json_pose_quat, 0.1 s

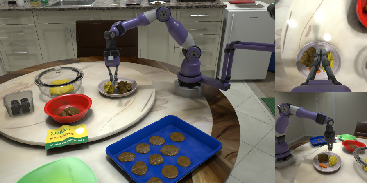R 339 -165 74, 13 20 -97, 81 -59 -1, 1. Camera 943 660 567, -59 -65 -47, -73 68 -2
{"arm": {"position": [0.339, -0.165, 0.074], "rotation": [0.060, -0.884, -0.451, -0.105], "gripper": 0.001}}

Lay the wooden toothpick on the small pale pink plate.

{"arm": {"position": [0.340, -0.170, 0.068], "rotation": [0.055, -0.885, -0.449, -0.106], "gripper": 0.002}}
